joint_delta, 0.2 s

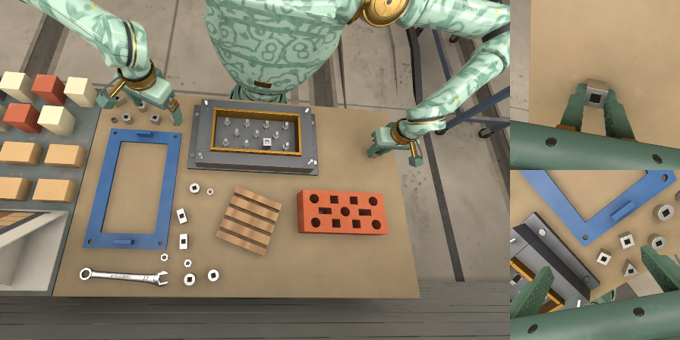R joints 123 62 -108 130 -113 103 -129, 391 -265 138, 0 0 -100, -29 -96 0, 110. L joints 41 93 -51 131 104 -86 -107, 332 388 23, 0 0 -100, 13 -99 0, 23. Torso joints 283. Base. Camera 697 -24 691, -33 5 -94, -15 98 10

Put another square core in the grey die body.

L501499501501501496503492 B500500500
